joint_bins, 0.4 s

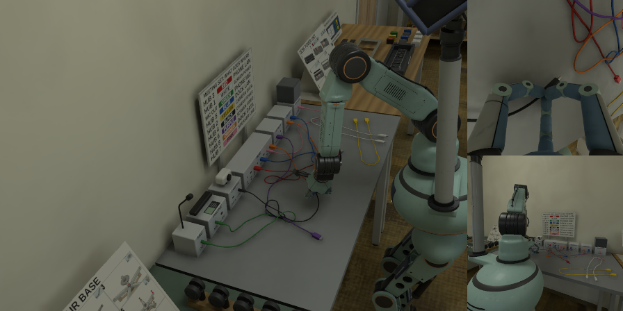R joints -33 40 130 95 -34 50, 359 92 832, 29 -42 -86, -45 -85 26, 2, tips 0 -9 132, 7 4 128, -7 7 132. Torso joints 303. Base. Camera -65 1486 1977, 40 -73 -55, -90 -42 -9

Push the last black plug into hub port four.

128 127 128 129 128 126 0 128 130 128 126 127 127 130 127 126 128 128 128 128
